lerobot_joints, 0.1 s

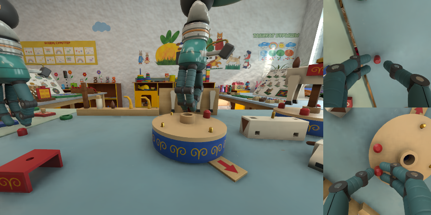R joints 140 51 -96 104 108 -76 -68, 478 -34 74, 0 0 -100, -84 54 0, 9, tips 0 -13 144, 12 13 146, -12 12 146. L joints 123 112 -95 125 -81 78 -62, 409 387 42, 0 0 -100, -17 -98 -1, 23, tips 0 21 145, 12 -19 146, -12 -19 147. Torso joints 299. Base. Head 6 12. Camera 179 10 128, 97 11 -21, 11 -99 0
{"right_j1.pos": 139.8, "right_j2.pos": 50.6, "right_j3.pos": -95.9, "right_j4.pos": 104.4, "right_j5.pos": 108.4, "right_j6.pos": -76.0, "right_j7.pos": -68.1, "right_grip.pos": 7, "right_thumb_x.pos": 0.0, "right_thumb_y.pos": -13.3, "right_thumb_z.pos": 144.5, "right_index_x.pos": 11.5, "right_index_y.pos": 12.6, "right_index_z.pos": 146.3, "right_middle_x.pos": -11.5, "right_middle_y.pos": 12.3, "right_middle_z.pos": 146.4, "left_j1.pos": 123.2, "left_j2.pos": 111.6, "left_j3.pos": -94.9, "left_j4.pos": 124.6, "left_j5.pos": -81.0, "left_j6.pos": 78.1, "left_j7.pos": -61.9, "left_grip.pos": 18, "left_thumb_x.pos": 0.0, "left_thumb_y.pos": 20.5, "left_thumb_z.pos": 145.4, "left_index_x.pos": 11.5, "left_index_y.pos": -19.1, "left_index_z.pos": 146.4, "left_middle_x.pos": -11.5, "left_middle_y.pos": -19.4, "left_middle_z.pos": 146.6, "t1.pos": 298.9, "forward.pos": 0.0, "left.pos": 0.0, "turn_left.pos": 0.0, "pan.pos": 6.3, "tilt.pos": 12.0}

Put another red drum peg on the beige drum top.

{"right_j1.pos": 141.6, "right_j2.pos": 50.0, "right_j3.pos": -94.1, "right_j4.pos": 102.9, "right_j5.pos": 110.6, "right_j6.pos": -78.5, "right_j7.pos": -68.4, "right_grip.pos": 5, "right_thumb_x.pos": 0.0, "right_thumb_y.pos": -12.9, "right_thumb_z.pos": 144.4, "right_index_x.pos": 11.5, "right_index_y.pos": 11.6, "right_index_z.pos": 145.3, "right_middle_x.pos": -11.5, "right_middle_y.pos": 10.1, "right_middle_z.pos": 145.6, "left_j1.pos": 123.1, "left_j2.pos": 111.6, "left_j3.pos": -94.9, "left_j4.pos": 124.6, "left_j5.pos": -81.0, "left_j6.pos": 78.1, "left_j7.pos": -62.0, "left_grip.pos": 18, "left_thumb_x.pos": 0.0, "left_thumb_y.pos": 20.3, "left_thumb_z.pos": 145.3, "left_index_x.pos": 11.5, "left_index_y.pos": -19.2, "left_index_z.pos": 146.4, "left_middle_x.pos": -11.5, "left_middle_y.pos": -19.5, "left_middle_z.pos": 146.5, "t1.pos": 298.9, "forward.pos": 0.0, "left.pos": 0.0, "turn_left.pos": 0.0, "pan.pos": 6.3, "tilt.pos": 12.0}
